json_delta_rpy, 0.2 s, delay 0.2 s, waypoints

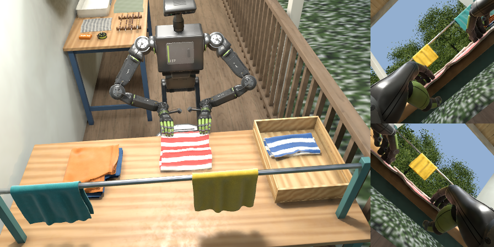R 456 -88 789, 82 3 -58, 56 18 81, 46, tips 15 17 125, 21 79 126, 3 77 125, -12 77 122, -27 78 109. L 454 99 789, 81 -6 -59, -57 17 -80, 45, tips 15 -18 124, 21 -78 125, 5 -77 125, -13 -77 122, -28 -78 109. Base. Camera 1867 -48 2119, -75 3 -66, 6 100 -3

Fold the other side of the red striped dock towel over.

{"right": {"position": {"x": -12.0, "y": 0.7, "z": -2.0}, "rotation": {"roll": -0.1, "pitch": 0.5, "yaw": 0.0}, "grip": 0.45, "thumb": {"thumb_x": 0.1, "thumb_y": 0.5, "thumb_z": 0.0}, "index": {"index_x": 0.0, "index_y": -6.7, "index_z": -0.8}, "middle": {"middle_x": 1.0, "middle_y": -0.8, "middle_z": 0.2}, "little": {"little_x": 0.1, "little_y": 0.2, "little_z": 0.0}}, "left": {"position": {"x": -12.0, "y": 0.7, "z": -2.0}, "rotation": {"roll": 0.4, "pitch": 0.7, "yaw": 0.0}, "grip": 0.44, "thumb": {"thumb_x": 0.1, "thumb_y": -0.2, "thumb_z": 0.0}, "index": {"index_x": -1.0, "index_y": 6.2, "index_z": -0.1}, "middle": {"middle_x": 0.3, "middle_y": 2.1, "middle_z": -0.1}, "ring": {"ring_x": 0.0, "ring_y": 0.5, "ring_z": 0.0}, "little": {"little_x": 0.1, "little_y": -0.2, "little_z": 0.0}}}
